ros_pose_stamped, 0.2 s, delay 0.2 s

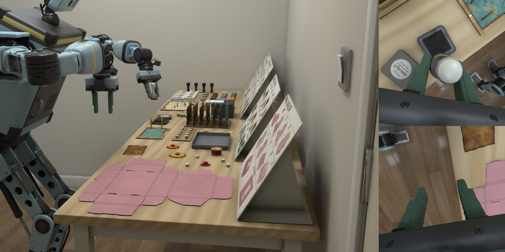R 378 -200 173, 0 -1 -100, 100 0 0, 44. L 449 357 131, 31 -35 -88, -74 -67 0, 32. Base. Camera 914 -1834 533, -13 96 -24, 99 13 0
right_pose: {position: {x: 0.3779, y: -0.2002, z: 0.1733}, orientation: {x: 0.707, y: 0.708, z: -0.001, w: 0.003}}
right_gripper: {position: 0.0438}
left_pose: {position: {x: 0.4491, y: 0.3573, z: 0.1313}, orientation: {x: 0.887, y: -0.395, z: 0.218, w: 0.100}}
left_gripper: {position: 0.0319}
base: {forward: 0.0000, left: 0.0000, turn_left: 0.000}

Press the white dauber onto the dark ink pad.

right_pose: {position: {x: 0.3784, y: -0.2006, z: 0.1733}, orientation: {x: 0.707, y: 0.708, z: -0.002, w: 0.003}}
left_pose: {position: {x: 0.4590, y: 0.3622, z: 0.0902}, orientation: {x: 0.892, y: -0.384, z: 0.221, w: 0.096}}
left_gripper: {position: 0.0256}
